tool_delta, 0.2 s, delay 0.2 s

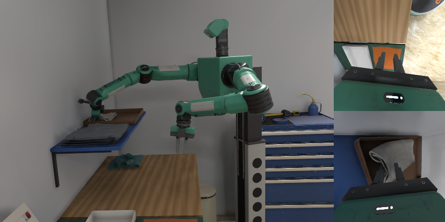R -448 349 1873, -12 66 74, 4 -75 67, 29. L 46 452 1407, -13 99 -4, 96 11 -25, 24. Base. Camera 753, -1 18 98, 100 5 0

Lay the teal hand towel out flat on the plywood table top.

R500499466500500500500 L500500500 B500500500
